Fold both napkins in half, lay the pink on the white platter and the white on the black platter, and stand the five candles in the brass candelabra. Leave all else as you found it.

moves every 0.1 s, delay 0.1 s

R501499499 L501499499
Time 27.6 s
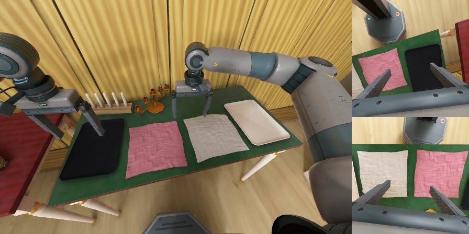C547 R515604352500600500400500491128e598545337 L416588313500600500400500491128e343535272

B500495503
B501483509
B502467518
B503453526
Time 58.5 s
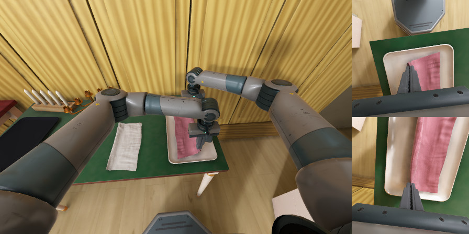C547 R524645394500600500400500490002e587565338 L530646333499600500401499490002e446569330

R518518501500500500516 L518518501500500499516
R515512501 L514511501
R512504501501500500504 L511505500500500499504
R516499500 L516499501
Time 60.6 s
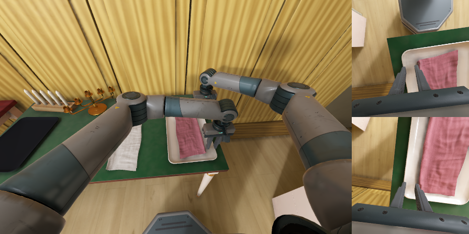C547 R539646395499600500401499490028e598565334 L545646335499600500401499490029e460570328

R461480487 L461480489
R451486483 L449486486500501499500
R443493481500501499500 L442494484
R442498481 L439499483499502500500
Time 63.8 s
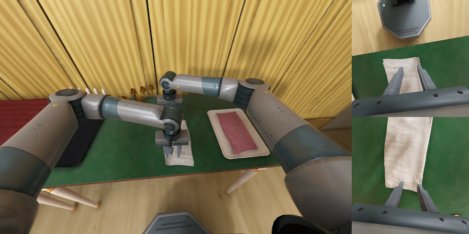C547 R491642380500600500400500493045e566566342 L495642321500600500400500493045e410567327

B500518500
hold
hold
hold
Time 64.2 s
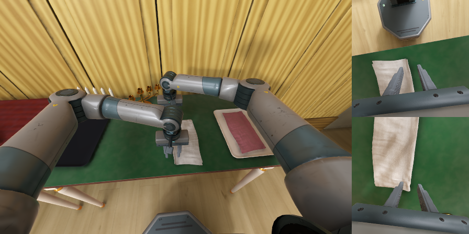C547 R491642380500600500400500493045e568566342 L495642321500600500400500493045e412567327

hold
hold
R500510502500498500500 L504510496500498499500
R503521504500497499500 L510521493500497499500
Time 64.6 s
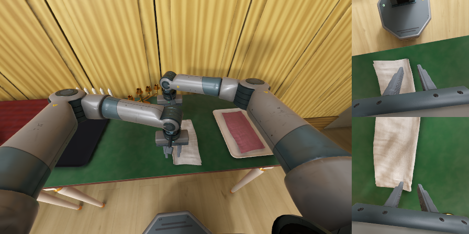C547 R490642380500600500400500493045e566566342 L494642321499600500400499493045e411567327

R504528505500496499500 L512527492500496499500
R503525503 L509525495
R501520502 L504521497
R501517500501500500488 L502518498500500500489
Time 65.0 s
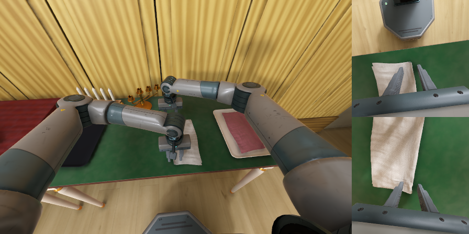C547 R491651381500600500401500489045e565570341 L498651319500600500401500489045e414575326

R503512499 L503512499
R506506499500500500486 L506506500500500500488
R508501500 L508501500
R508500500500500500490 L508501500500500500490
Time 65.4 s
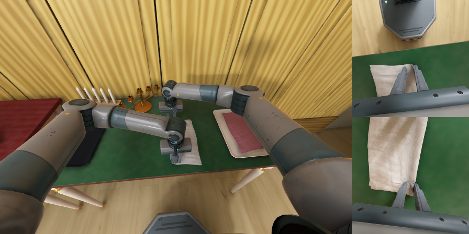C547 R492655382500600500401500489022e566572341 L499655319500600500401500489022e416577326

R509500500500501500490 L508501500500501500500
R509500500500501500494 L508501500500501500494
R509500500500501500494 L509501500500501500494
R509500501500500500495 L509500499500500500495
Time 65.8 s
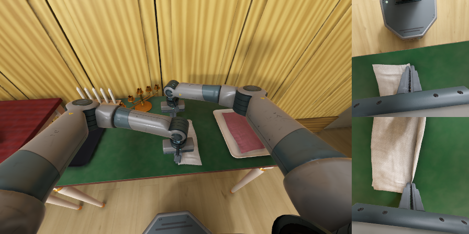C547 R495655382500600500401500490003e568572341 L502655320500600500401500490003e419577327

hold
R505499500 L503499499
R502499500 L501499499
hold
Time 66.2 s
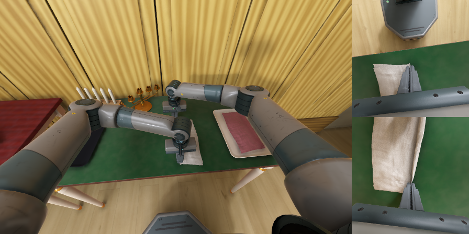C547 R497655382500600500401500489002e569572341 L503654320500600500401500490002e420577327

hold
hold
hold
R503487499 L502488498
R506475499 L505475498e504484505
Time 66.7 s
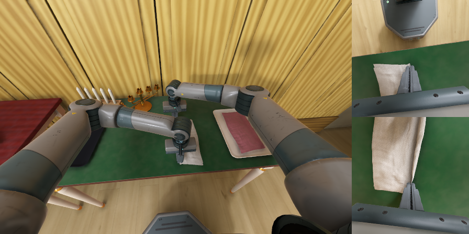C547 R497654382500600500401500490002e570571340 L504654319500600500401500490002e420577327

R510458499 L509459499e509474508
R514449498 L512449498e512469509
R520445498 L517446498e517468509
R527447498500501500500 L522448498500501500500e521467509
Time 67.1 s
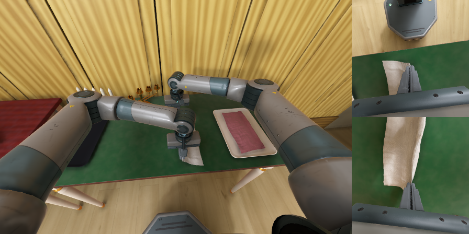C547 R501639382500600500401500490002e576563341 L507639319500600500401500490002e424567330

R536453498500502500500 L529453498500502500500e529470508
R543458498500504500500 L535458498500504500500
R548464498499505500500 L540463497500505500500
R550468498499505500500 L542468497500505500500
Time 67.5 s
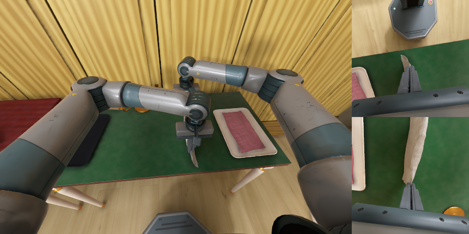C547 R515623382500600501400500493002e589554339 L518623319500600500400500494002e435557332

R551471498499505500500 L542472497500504500500
R549473498500504500500 L541474497500504500500
R542478498500503499500 L534478497500504500500
R531483498500502499500 L526483497
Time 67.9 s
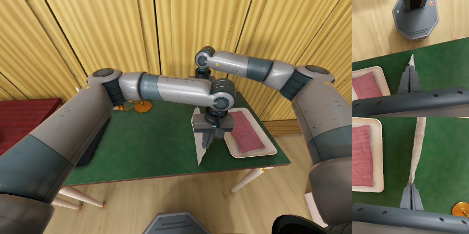C547 R532614381499600500400499498002e603550334 L532614318499600500400499499002e449551332

R517489498 L514490498
hold
hold
hold
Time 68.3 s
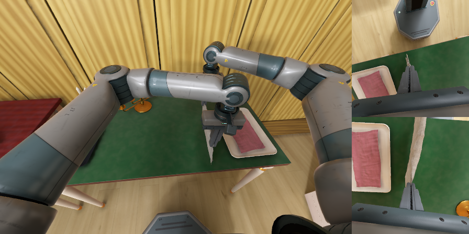C547 R536612381500600500400500499002e606549333 L536612318500600500400500500002e453549332

hold
R500499499
hold
R500499499 L500499499
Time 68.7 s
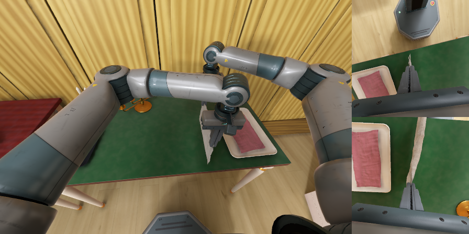C547 R536612381500600500400500499002e606549332 L536612318500600500400500500002e453550332

R500499500
hold
R500499499500501500500
hold
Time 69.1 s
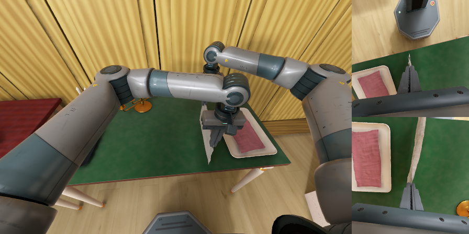C547 R537612381500600500400500499002e606549332 L536612318500600500400500500002e453550332

hold
R499499499
hold
hold
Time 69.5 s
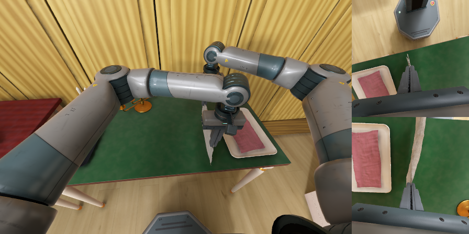C547 R537612381500600500400500500002e606549332 L537612318500600500400500500002e453550332

B500505500
B501512500
B501521500
B501529500
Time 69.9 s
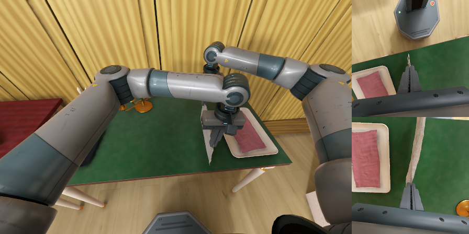C547 R536612381500600500400500500002e604549332 L536612318499600500400499500002e452549332

B501537500
B502544500
B502550500
B503555500
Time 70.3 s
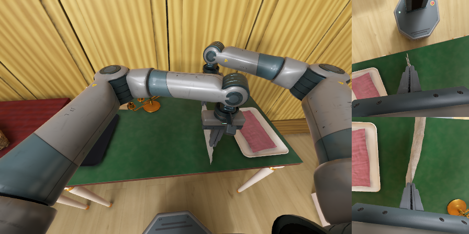C547 R536612381500600500400500500002e605549333 L536612318500600500400500500002e452549332

B503560500
B503565501
B503569501
B503572500
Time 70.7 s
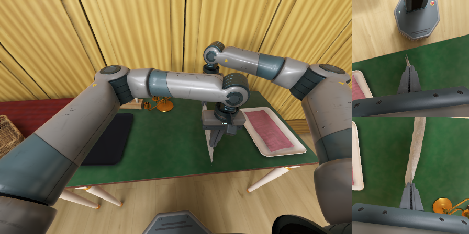C547 R536612381500600500400500500002e609549332 L536612318500600500400500500002e456549332

B503575500
B503576500
B503577500
B503576500
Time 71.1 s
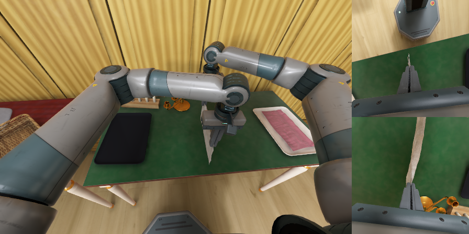C547 R537612381500600500400500500002e606549332 L536612318500600500400500500002e453550332

B503575501
B504573501
B504571500
B503567500
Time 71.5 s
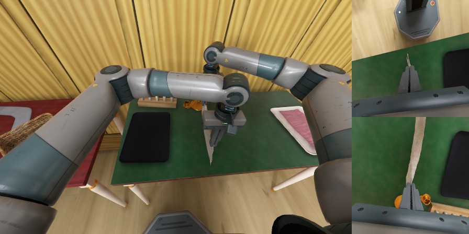C547 R537612381500600500400500500002e606549332 L537612318500600500400500500002e454550332

B502563500
B502558501
B502552500
B502546500
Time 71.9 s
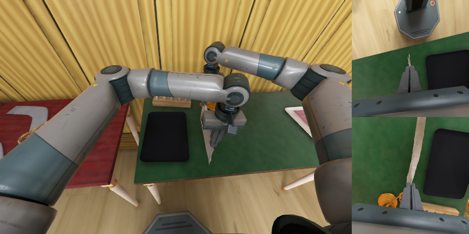C547 R537612381500600500400500500002e609549333 L537612318500600500400500500002e457550332

B502539500
B502532500
B501524500
B501517500
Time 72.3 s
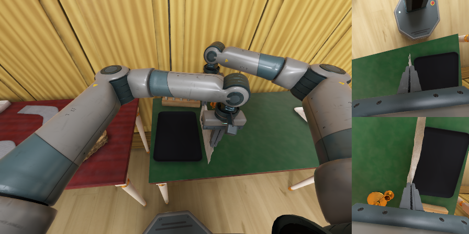C547 R537612381500600500400500500002e608549332 L537612318500600500400500500002e455550332

B500509500
hold
hold
hold
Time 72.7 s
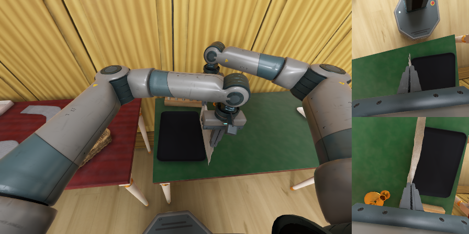C547 R537612381500600500400500500002e606549332 L537612318500600500400500500002e454550332

hold
hold
hold
hold
